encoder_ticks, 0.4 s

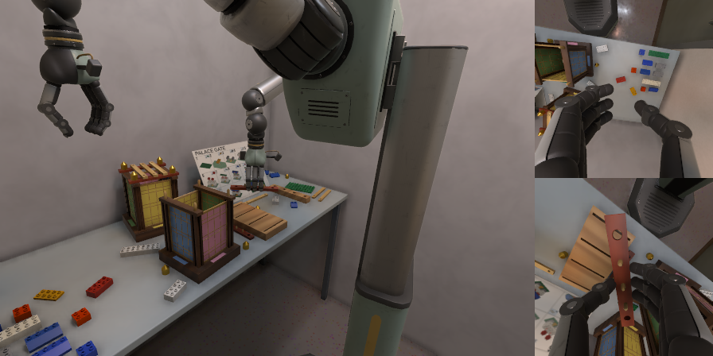R joints 87 45 -116 123 -66 -16 47, 378 -203 217, -2 1 -100, -45 89 2, 20, tips 0 -20 145, 23 17 147, 0 17 147, -23 18 146. L joints 136 49 -131 109 -77 26 45, 501 317 492, 1 -1 -100, 13 99 0, 31, tips 0 25 145, 23 -23 147, 0 -23 147, -23 -24 147. Torso joints 915. Base. Camera -96 644 604, 42 -84 -34, -89 -46 4
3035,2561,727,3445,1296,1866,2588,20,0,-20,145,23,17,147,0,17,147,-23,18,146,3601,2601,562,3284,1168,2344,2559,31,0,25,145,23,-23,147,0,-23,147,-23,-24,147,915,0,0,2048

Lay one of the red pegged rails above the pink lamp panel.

3089,2437,782,3461,1232,1951,2544,5,0,-14,144,23,13,146,0,14,146,-23,16,145,3601,2602,562,3284,1168,2344,2559,30,0,26,145,23,-23,147,0,-23,147,-23,-24,147,914,0,0,2048
